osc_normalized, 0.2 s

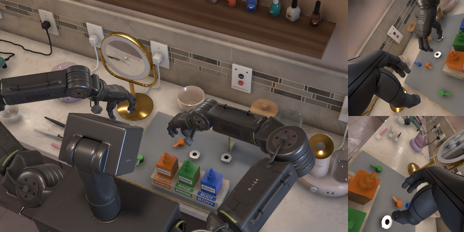R 487 60 1023, 5 1 -100, 24 97 2, 46, tips 13 10 104, 20 69 105, 5 69 105, -8 34 52, -18 33 47. L 424 219 1129, 0 0 -100, -86 50 0, 44, tips 13 -11 105, 20 -67 106, 5 -67 105, -8 -34 56, -18 -33 49. Base. Camera -331 -415 2192, 57 34 -75, 46 -89 -6

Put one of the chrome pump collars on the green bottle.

[0.155, -0.052, -0.227, -0.002, 0.028, 0.158, -0.28, 0.000, 0.000, 0.000, 0.000, 0.000, 0.000, 0.000, 0.000, 0.000, 0.000, -0.002, 0.007, 0.003, -0.003, 0.007, 0.002, -0.001, -0.001, 0.000, 0.000, 0.000, -0.10, 0.000, 0.000, 0.000, 0.000, 0.000, 0.000, 0.000, 0.000, 0.000, 0.000, 0.000, 0.000, 0.000, 0.000, 0.000, 0.000, 0.000, 0.000]
